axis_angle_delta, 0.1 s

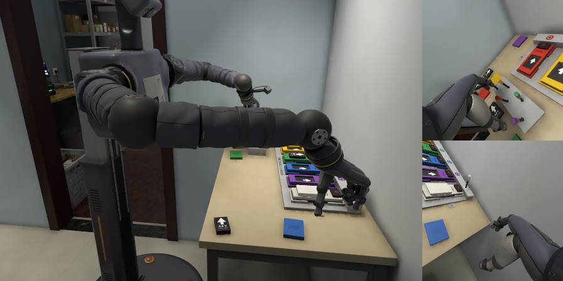R 671 -261 982, 0 -1 -100, 82 57 0, 79, tips 15 0 125, 24 93 126, 6 94 126, -10 40 66, -21 39 60. L 386 440 958, 0 0 -100, -18 -98 0, 85, tips 15 4 125, 24 -97 125, 6 -97 126, -10 -41 66, -22 -39 60. Base. Camera 561 -880 1346, -26 90 -34, 96 27 -1

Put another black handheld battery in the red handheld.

right position: 0.0 0.0 0.0; gripper: 8.0; index: 0.0 0.0 0.0; middle: 0.0 0.0 0.0; little: 0.0 0.0 0.0
left position: -4.5 2.6 -0.4; rotation: 0.00 0.03 1.00 15.5; gripper: 8.6; thumb: 0.0 0.0 0.0; index: 0.0 0.0 0.0; middle: 0.0 0.0 0.0; ring: 0.0 0.0 -0.1; little: 0.0 0.0 0.0
base: 0.0 0.0 0.0
